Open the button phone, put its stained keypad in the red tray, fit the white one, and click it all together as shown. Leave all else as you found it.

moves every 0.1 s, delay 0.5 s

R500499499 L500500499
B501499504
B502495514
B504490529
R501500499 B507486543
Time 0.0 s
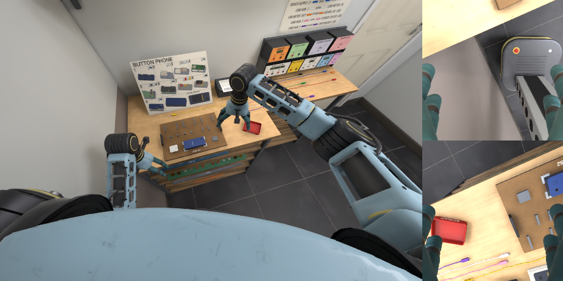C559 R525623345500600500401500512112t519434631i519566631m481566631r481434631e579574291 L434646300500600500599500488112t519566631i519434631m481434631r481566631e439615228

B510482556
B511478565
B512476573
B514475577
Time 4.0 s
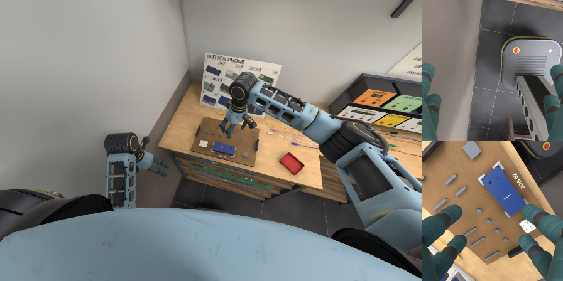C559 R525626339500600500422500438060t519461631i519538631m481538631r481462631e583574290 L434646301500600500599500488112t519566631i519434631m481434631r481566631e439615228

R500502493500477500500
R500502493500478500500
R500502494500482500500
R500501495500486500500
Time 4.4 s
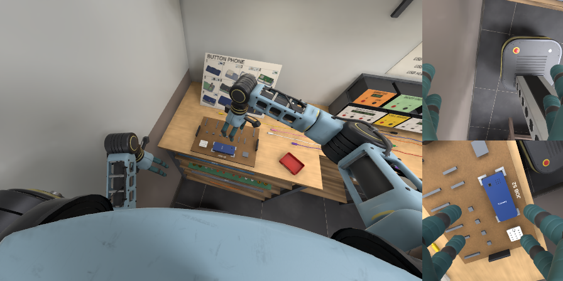C559 R525627337500600500441500419062t519461631i519539631m481539631r481461631e584573289 L434646301500600500599500488112t519566631i519434631m481434631r481566631e439615228

R500501496500491500500
hold
hold
R501499499
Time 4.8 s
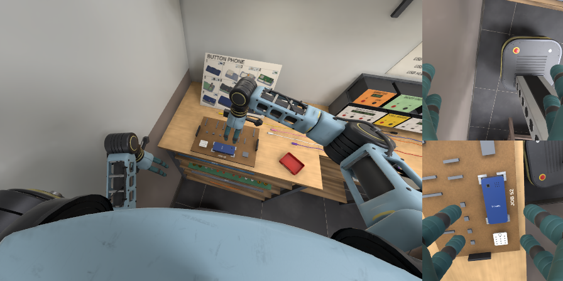C559 R524628335500600500463500407062t519461631i519539631m481539631r481461631e586573289 L434646301500600500599500488112t519566631i519434631m481434631r481566631e439615228

hold
hold
hold
hold
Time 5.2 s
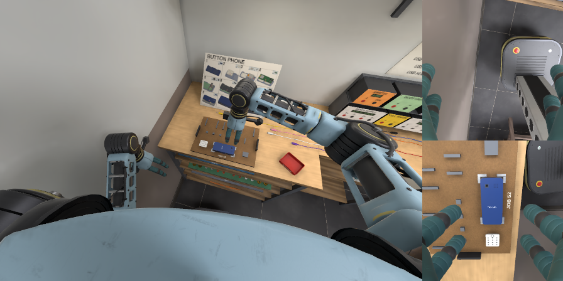C559 R524628334500600500473500404062t519461631i519539631m481539631r481461631e586573289 L434646301500600500599500488112t519566631i519434631m481434631r481566631e439615228

R500499498
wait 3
L500500499
R500503499e500501501 L500504499e500504501
R500510499e500508501 L500511499e500511501
R500520499e500517501 L500520499e500520501
R500528499e500526500 L500528499e500526500
R500534499e500530499 L500533499e500528499
R500532499e500530499 L500532499e500528500
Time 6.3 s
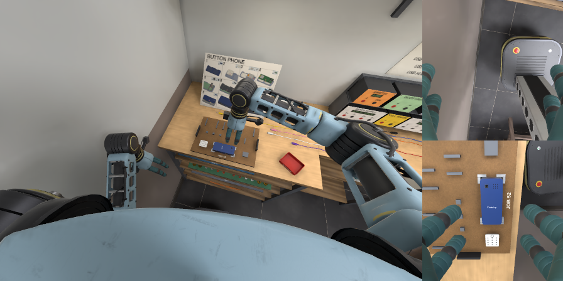C559 R525628334500600500473500404062t519461631i519539631m481539631r481461631e586573289 L434646301500600500599500488112t519566631i519434631m481434631r481566631e439615228

R501531498e500529499 L501530499e500528500
R501527498e500528500 L501528499e500528501
R500527499e500528500 L500527499e500528501
R500526499e500528500 L500526499e500528501
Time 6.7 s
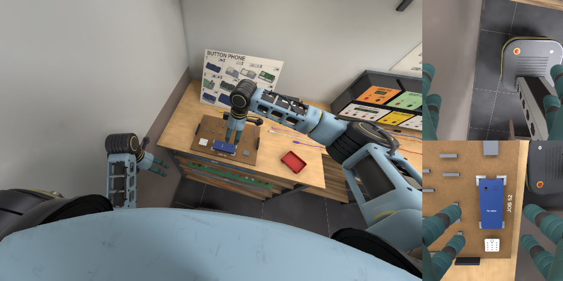C559 R525629334500600500473500404062t519461631i519539631m481539631r481461631e586571289 L434647301500600500599500488112t519566631i519434631m481434631r481566631e439614228

R500527499e499528500 L500526499e500528501
R500525499e500527500 L500525499e500528502
R500520499e500525501 L500521499e500529503
R500512499
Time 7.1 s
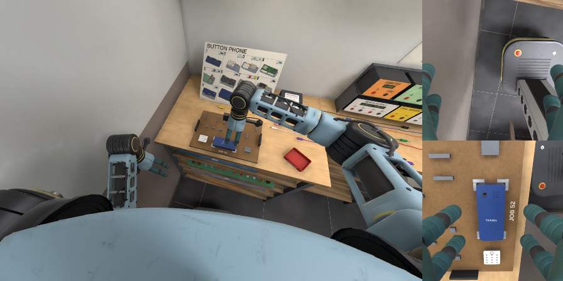C559 R525630334500600500473500404062t519461631i519539631m481539631r481461631e586572289 L434648301500600500599500488112t519566631i519434631m481434631r481566631e439614227

hold
hold
hold
R501512500
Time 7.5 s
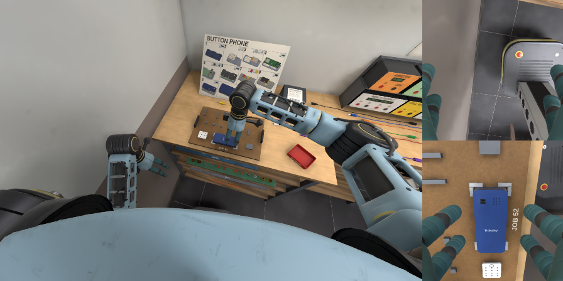C559 R525629334500600500473500404062t519461631i519539631m481539631r481461631e586572289 L434647301500600500599500488112t519566631i519434631m481434631r481566631e439614228

R501524501
R501533501
R500534501
R501524500
hold
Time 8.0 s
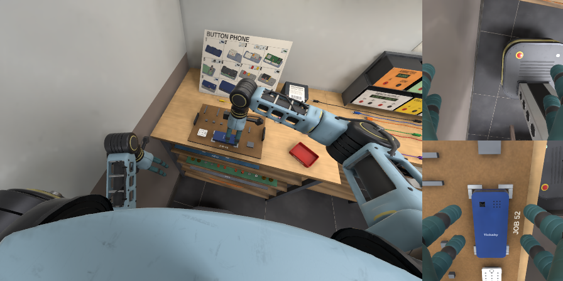C559 R525628334500600500473500404062t519461631i519539631m481539631r481461631e586572289 L434646301500600500599500488112t519566631i519434631m481434631r481566631e439615228

R500504499
hold
hold
hold
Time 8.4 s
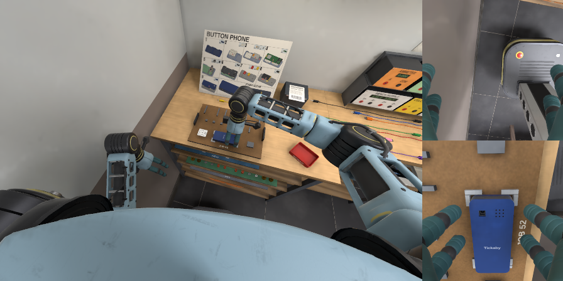C559 R525636334501600500473500404062t519461631i519539631m481539631r481461631e585575288 L434646301500600500599500488112t519566631i519434631m481434631r481566631e439615228

Rt500512500i500488500m500488500r500512500
hold
Rt500511500i500488500m500488500r500512500
Rt500506499i500489498m500489498r500511498
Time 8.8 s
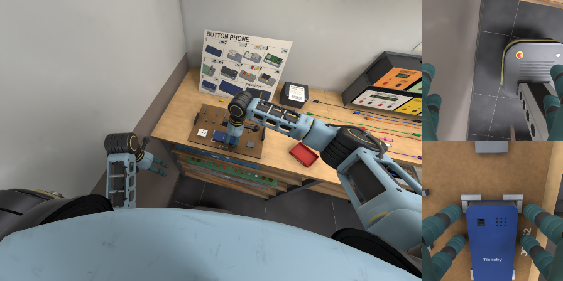C559 R525640335500600500473500404062t519461631i519539631m481539631r481461631e585577288 L434646301500600500599500488112t519566631i519434631m481434631r481566631e439615228

Rt500518494i500471490m500472490r500528490
Rt500530488i500456479m500456479r500543479
Rt500531487i500454476m500454476r500546476
hold
Rr500544477
hold
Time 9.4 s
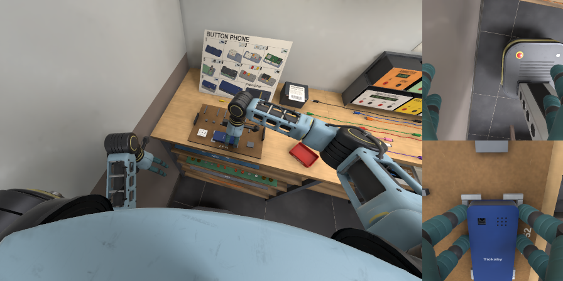C559 R525640335500600500473500404046t519469631i519531632m481531631r481469631e585577288 L434646301500600500599500488112t519566631i519434631m481434631r481566631e439615228

Rm500455477
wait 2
R501500499500497500500
R501500500500495500500
R501499501500493500500
R501499501500493500500
hold
R501500500500498500500
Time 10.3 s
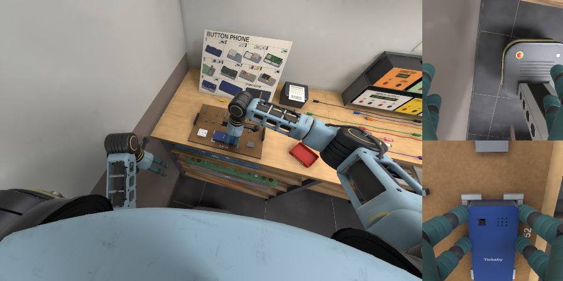C559 R525640335500600500473500404043t519471630i519530631m481530631r481471631e585577288 L434646301500600500599500488112t519566631i519434631m481434631r481566631e439615228

R501500498500504499500
R500500497500509499500
R499500496500512499500t500528489i500452475m500454476
R499500496500512499500
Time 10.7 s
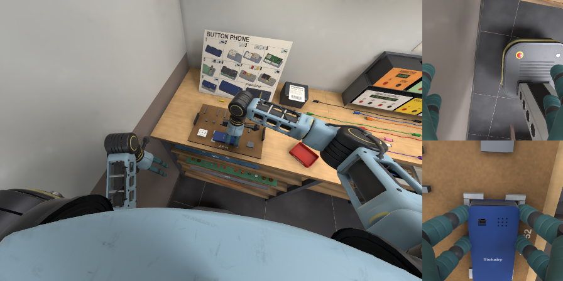C559 R525640335500600500478500402043t519472630i519531631m481530631r481471631e585577288 L434646301500600500599500488112t519566631i519434631m481434631r481566631e439615228

R500500496500509500500
R500500497500504500500i500454476
R500500498500497500500
R501500500500491499500
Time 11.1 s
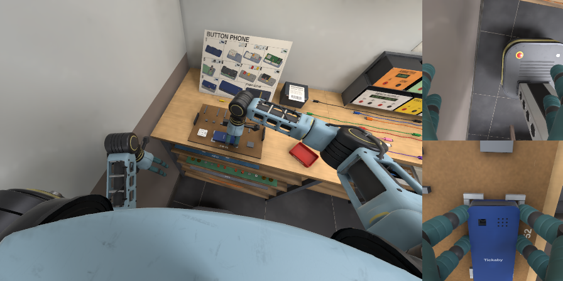C559 R525640335500600500475500403043t519472630i519531631m481530631r481471631e585577288 L434646301500600500599500488112t519566631i519434631m481434631r481566631e439615228

R501500501500488499500
R501500502500488499500
R501500502500491500500
hold
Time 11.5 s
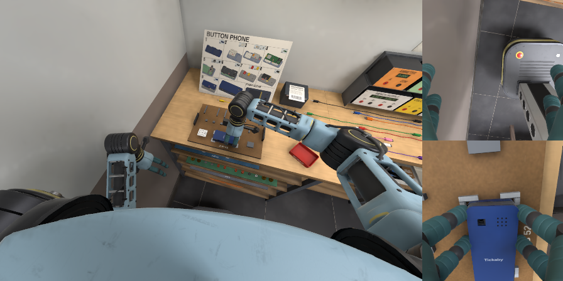C559 R525640334500600500466500406043t519470630i519529631m481530631r481471631e585577287 L434646300500600500599500488112t519566631i519434631m481434631r481566631e439615228

R501500499500501500500
R500500498500505500500
R500500498500506500500
R500500498500506500500
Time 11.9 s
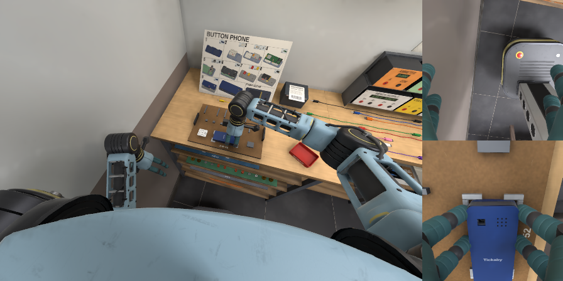C559 R525640335500600500476500403043t519471630i519530631m481529631r481471631e585577288 L434646301500600500599500488112t519566631i519434631m481434631r481566631e439615228

R500498498
R500496498
R500493498
R500492499
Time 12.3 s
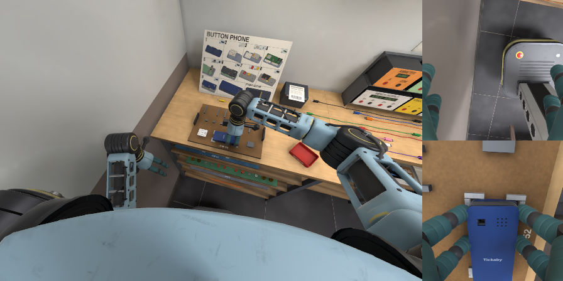C559 R525640335500600500477500403043t519471630i519530631m481529631r481471631e585577288 L434646301500600500599500488112t519566631i519434631m481434631r481566631e439615228

R501493499
hold
hold
R500499499
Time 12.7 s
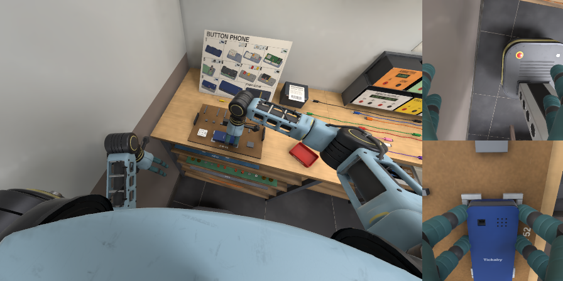C559 R525639335499600500472500404043t519471630i519530631m481529631r481471631e585577288 L434646301500600500599500488112t519566631i519434631m481434631r481566631e439615228

hold
hold
R504494501
R510490504
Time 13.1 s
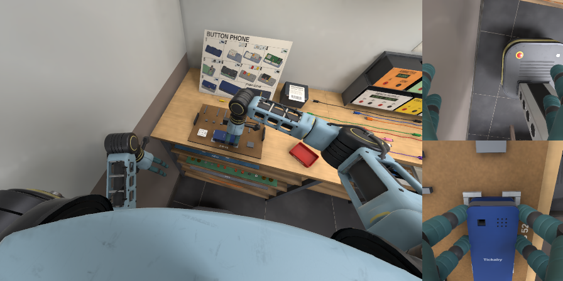C559 R525637334500600500472500404043t519471630i519530631m481529631r481471631e585576288 L434646301500600500599500488112t519566631i519434631m481434631r481566631e439615228

R521491510
R532495515
R540499520500499501500
R545501522
R545502522501499502500
R544503521
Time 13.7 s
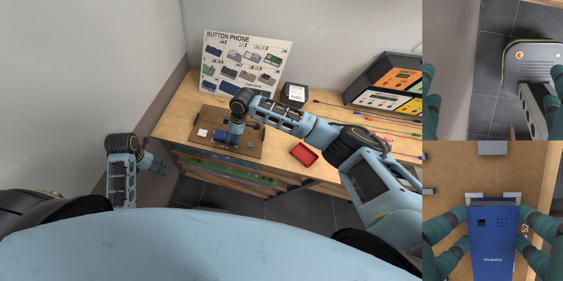C559 R526636335500600500472500404043t519471630i519530631m481529631r481471631e586576288 L434646301500600500599500488112t519566631i519434631m481434631r481566631e439615228

R537505517
R527507512
R516506507 L500500499
hold
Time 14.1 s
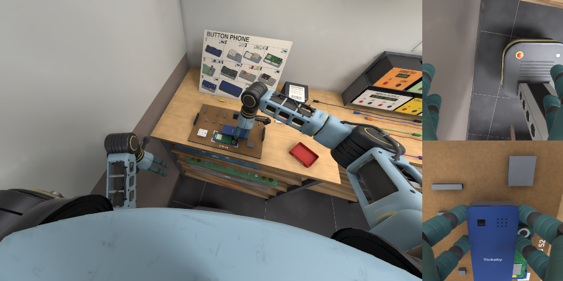C559 R537635341499600500473499404043t519471630i519530631m481529631r481471631e590574286 L434646301500600500599500488112t519566631i519434631m481434631r481566631e439615228

hold
hold
hold
R500504499
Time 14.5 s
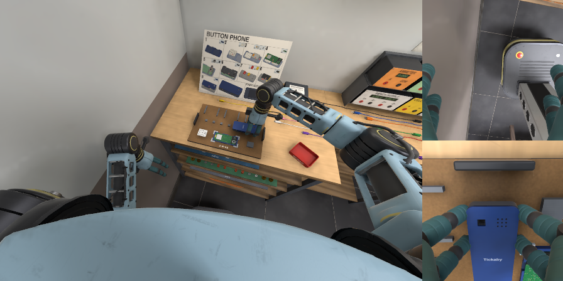C559 R549637347497600500473499404043t519471630i519530631m481529631r481471631e594573284 L434646301500600500599500488112t519566631i519434631m481434631r481566631e439615228

R500508499500500501500
R500508499
R500505499t499529490i501454476m501455476r501545477
hold
Ri501454476m501455476r501545477
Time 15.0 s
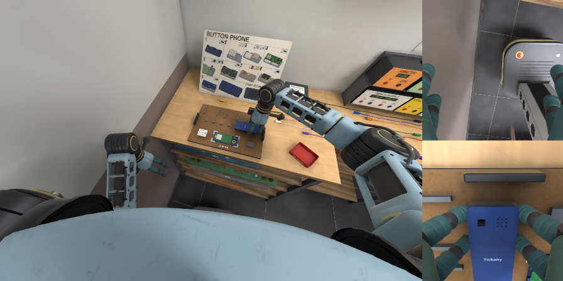C559 R551638348498600500473500404043t519471630i519530631m481529631r481471631e594573284 L434646301500600500599500488112t519566631i519434631m481434631r481566631e439615228

Ri501455476m501455476r501545477
hold
Rt500515496i501474492m501475492r501525492
Rt501500500i500500501m500499500r500499500
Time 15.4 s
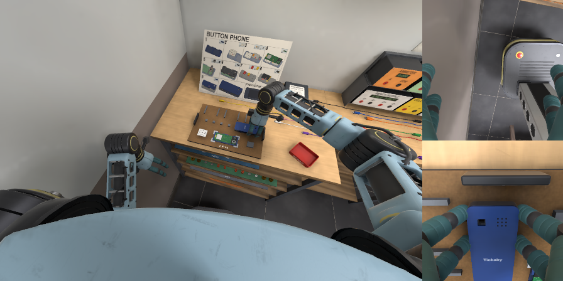C559 R551640348497600500473499404043t519471630i519530631m481529631r481471631e594574284 L434646301500600500599500488112t519566631i519434631m481434631r481566631e439615228

Rt500498500i500502500m500502500r500498500
Rt500496500i500504500m500504500r500496500
Rt500496500i500504499m500504500r500497500
Rt500497500
Ri500502500r500498500
Rt500499501m500502500r500498500
